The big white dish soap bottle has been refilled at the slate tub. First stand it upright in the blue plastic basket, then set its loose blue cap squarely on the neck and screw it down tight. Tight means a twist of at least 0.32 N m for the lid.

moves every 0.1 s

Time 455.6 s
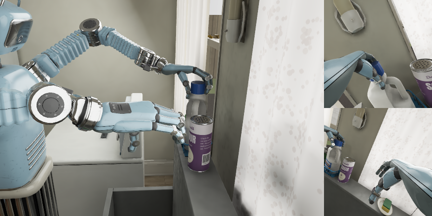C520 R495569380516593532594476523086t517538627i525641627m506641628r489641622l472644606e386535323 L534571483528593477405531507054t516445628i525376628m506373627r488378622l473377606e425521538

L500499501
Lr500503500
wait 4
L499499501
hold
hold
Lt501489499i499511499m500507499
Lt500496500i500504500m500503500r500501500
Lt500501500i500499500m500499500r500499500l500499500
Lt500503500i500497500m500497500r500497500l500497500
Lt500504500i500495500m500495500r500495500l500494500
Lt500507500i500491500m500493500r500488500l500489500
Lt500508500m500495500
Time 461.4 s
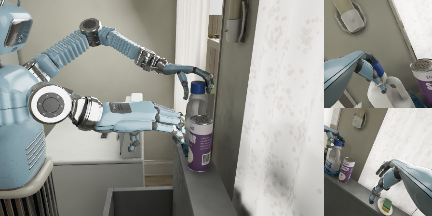C520 R495569380516593532594476523086t517538627i525641627m506641628r489641622l472644606e386535323 L534572484528593477405531507072t516455628i524367628m506367628r488366623l473364606e425521538

hold
Lt500497500i500504500m500505500l500505500
Lt500497500i500504500m500505500r500505500l500505500
Lt500497500i500504500m500505500r500505500l500505500
Lt500497500i500504500m500500499r500505500l500505500
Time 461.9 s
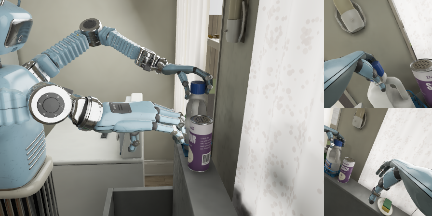C520 R496569380516593532594476523086t517538627i525641627m506641628r489641622l472644606e386535323 L534572484528593477405531507061t516451628i524373628m506373628r488375623l473373606e425521538

Lt500500499i500504500r500505500l500505500
Lt500502500i500504500m500499500r500505500l500505500
Lt500499500i500501500m500501500r500502500l500500501
Lt500492501i500504500m500504500l500498500
Lt500485500i500508500m500506500r500499500
Lt500484499i499511499m500506499
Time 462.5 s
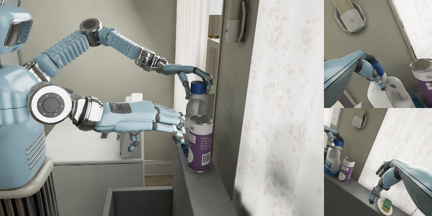C520 R496569380516593532594476523086t517538627i525641627m506641628r489641622l472644606e386535323 L534572484528593477405531507056t516447629i525376628m506373627r488378623l473376606e425521538

Lt500485499i499512499m500508499r500504499l500501500
Li499513499m500509499l500502500
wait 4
L499499501
hold
hold
Lt501490499i499510499m500507499
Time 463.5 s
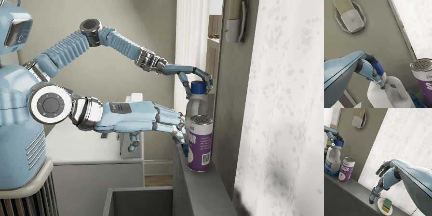C520 R496569380516593532594476523086t517538627i525641627m506641628r489641622l472644606e386535323 L534572484529593477405531507053t516444629i525377628m506373627r488379622l472377606e425521538

Lt500496500i500504500m500503500r500501500
Lt500501500i500499500m500499500r500499500l500499500
Lt500502500i500497500m500497500r500497500l500497500
Lt500504500i500495500m500495500r500495500l500494500
Lt500508500i500491500m500493500r500491500l501490500
Lt500509499m500495500r500490500
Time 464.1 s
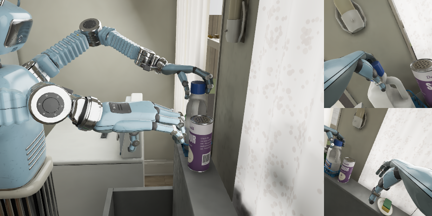C520 R495569380516593532594476523086t517538627i525641627m507641628r489641622l472644606e386535323 L534571484528593477405531507068t516452629i525368628m506366627r488371622l473369606e425521538

L500500500t500505499i500496499m500499500l500494500
Ll499496500
Li500501500
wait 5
L500501500
hold
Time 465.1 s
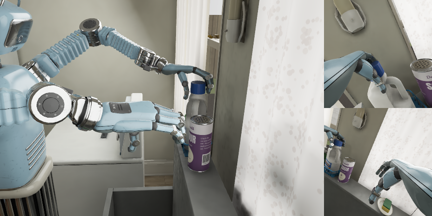C520 R495569380516593532594476523086t517538627i525641627m506641628r489641622l472644606e386535323 L534572484528593477405531507072t516455628i525367628m506366627r488366622l472364606e425521538

hold
L499499500
Lt500495500i500504500m500505500r501505500l500505500
Li500505500
Lt500495500m500505500r500505500l500505500
L500500500t500495500i500505500m500505500r500505500l500505500
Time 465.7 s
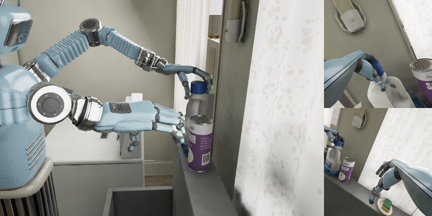C520 R495569380516593532594476523086t517538627i525641627m506641628r489641622l472644606e386535323 L534572484528593477405531507063t516450628i525371628m506371627r489371622l472369606e425521538

Lt500495500i500505500m500505500r500505500l500505500
Lt500501500i500505500m500499500r500505500l500505500
Lt500498500i500501500m500501500r500504500
Lt500491500i499505500m500503500
Lt500484500i499509500m500506500
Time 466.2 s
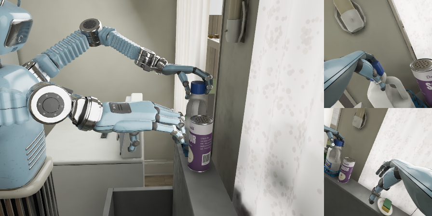C520 R495569380516593532594476523086t517538627i525641627m506641628r489641622l472644606e386535323 L534572484528593477405531507058t516448628i525375628m506372628r489377622l472375606e425521538

Lt500482499i499511499m500507499r500503500
Li499512499m500509499r500504500l500501500
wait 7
Lt500492500i500507500m500505500r500502500
Lt500499500i500501500m500501500r500501500
Lt500502500i500498500m500498500r500498500l500498500
Lt500504500i500496500m500496500r500496500l500495500
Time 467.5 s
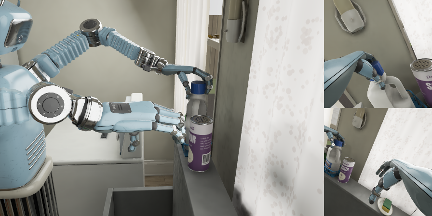C520 R495569380516593532594476523086t517538627i525641627m506641628r489641622l472644606e386535323 L534572484528593477405531507058t516446628i525374628m506370628r488376622l472375606e425521538

Lt500509500i500492500m500492500r500491500l501492500
Lt500510500i500492500r500489500
Lt500508499i500496499m500499499r500493500l500494500
Lt500503499l500495500
Li500501500
Lt500499500m500501500
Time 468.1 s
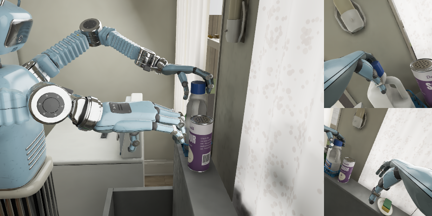C520 R495569380516593532594476523086t517538627i525641627m506641628r489641622l472644606e386535323 L534572484528593477405531507072t516456628i525367627m506366627r488366622l473363606e425521538

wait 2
Lt500495500i500505500m500505500r500505500l500505500
hold
Lt500495500i500505500m500505500r500505500l500504500
Lt500495500i500505500m500505500r500505500l500504500
Lt500495500i500505500m500500501r500505500l500504500
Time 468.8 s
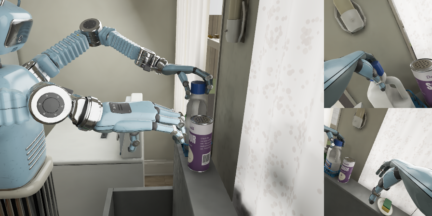C520 R496569380516593532594476523086t517538627i525641627m506641628r489641622l472644606e386535323 L534572484528593477405531507060t516449628i525374627m506372627r488373622l473370606e425521538

Lt500501500i500505500r500505500l500504500
Lt500498500i500501500m500502500r500504500l500505500
Lt500492500i499505500m500505499
Lt501484500i499509500m500507499l500502500
Lt501483500i499511500r500503500
Lt501484499i499513499m500508499l500501500
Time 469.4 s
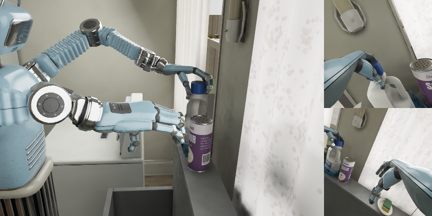C520 R495569380516593532594476523086t517538627i525641627m506641628r489641622l472644606e386535323 L534572484528593477405531507054t516444628i525376627m506372627r488377622l473376606e425521538

L499500501500499500500m500509499r500504500
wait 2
Lt500489499i499510500m500507500r500503500
Lt500496500i500504500m500503500r500501500
Lt500501500i500499500m500499500r500499500l500499500
Lt500503500i500497500m500497500r500497500l500497500
Lt500504500i500495500m500495500r500495500l500494500
Lt500509500i500492500m500493500r500491500l500491500
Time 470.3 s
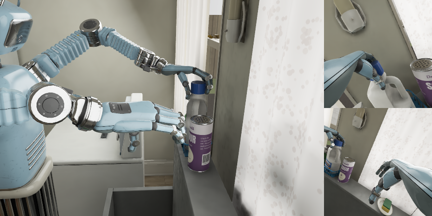C520 R495569380516593532594476523086t517538627i525641627m506641628r489641622l472644606e386535323 L534572484529593477405531506060t516447628i525372628m506369627r488375623l472373606e425522538

Lt500510499m500496500r500491500
Lt500507499i500497500m501500500l500494500
Lt500502500m500502500l500496500
hold
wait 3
L500500499
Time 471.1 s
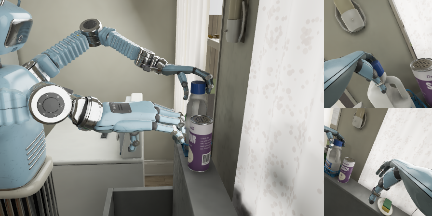C520 R496569380516593532594476523086t517538627i525641627m506641628r489641622l472644606e386535323 L534572484529593477405531506072t516455628i525366628m506366627r488366623l472363607e425521538

hold
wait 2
Lt500497500i500505500m500505500r501505500l500504500
hold
Li500505500m500505500r500505500l500504500
Lt500497500i500505500m500505500r500505500l500504500
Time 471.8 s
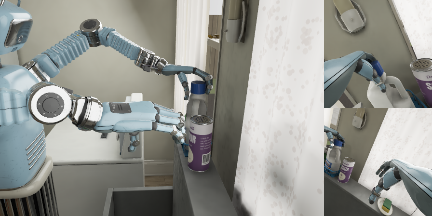C520 R495569380516593532594476523086t517538627i525641627m506641628r489641622l472644606e386535323 L534572484529593477405531506065t516453628i525371628m506371627r489371623l472368607e425522538

Li500505500m501500500r500505500l500504500
Lt500497500i500505500m500499500r500505500l500504500
Lt500497500i500505500r500505500l500504500
Li499500500r500505500l500504500
Lt499500500i499501500m500501500r500502500
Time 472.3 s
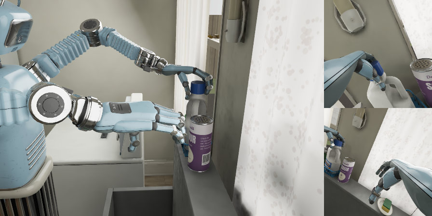C520 R496569380516593532594476523086t517538627i525641627m506641628r489641622l472644606e386535323 L534572483529593477405531506059t516449628i525376628m506371627r489378623l472375607e425522538

Lt500494500i499506500m500503500
Lt500487500i499511500m500506500r500502500
Lt501485499i499512499m500506499r500503500
Lt501485499i499513499m500507499l500502500
Li499514499m500508499l500503500
hold
Lr500504500
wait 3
L499500501
hold
L499499502
hold
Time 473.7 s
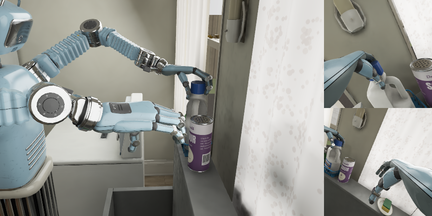C520 R496569380516593532594476523086t517538627i525641627m506641628r489641622l472644606e386535323 L534572484529593477405531507053t516445628i525377628m506373627r488379623l472378607e425522539

hold
Lt500489499i499511499m500506499r500503500
Lt500496500i500504500m500502500r500501500
Lt500501500i500499500m500499500r500499500l500499500
Lt500503500i500497500m500497500r500497500l500497500
L499500500t500504500i500495500m500495500r500495500l500494500
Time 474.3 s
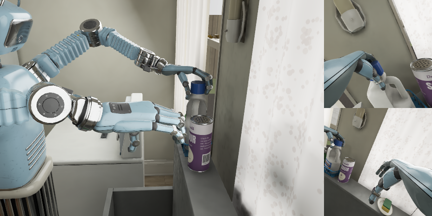C520 R495569380516593532594476523086t517538627i525641627m506641628r489641622l472644606e386535323 L534572484529593477405531506059t517448628i525374628m506370627r488376623l472376607e425522539

Lt500508500i500491500m500493500r500491500l501490500
Lt500508500i500491500m500495500r500490500
Lt500505499i500496499m500499499l500494500
Ll500495499
L499499500m500502500
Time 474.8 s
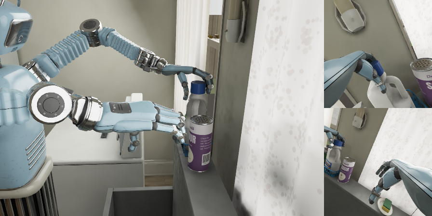C520 R496569380516593532594476523086t517538627i525641627m506641628r489641622l472644606e386535323 L534572484529593477405531506072t516455628i525367627m506366627r488366623l473365606e425522538

hold
hold
L500500500
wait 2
L501500499
hold
